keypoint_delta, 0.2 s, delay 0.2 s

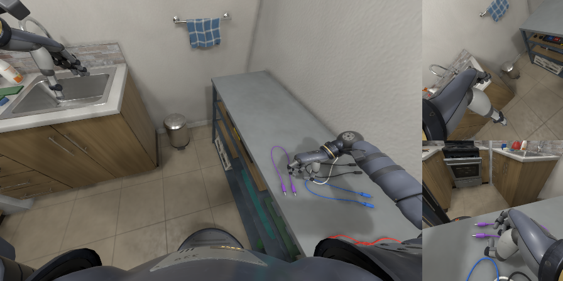R 358 555 240, -21 82 -53, -93 0 36, 14, tips 17 27 106, 17 68 108, 6 44 74, -10 40 66, -21 39 60. L -382 208 369, 0 100 0, 3 0 -100, 96, tips 15 12 123, 21 -106 124, 4 -106 125, -13 -107 122, -28 -104 102. Base. Head -2 52. Camera 596, 0 79 62, 100 0 0

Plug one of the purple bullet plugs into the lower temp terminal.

R482522478526500498515501490t500499500i499501500m500500500r500500500l500500500 L500500500 B500500500
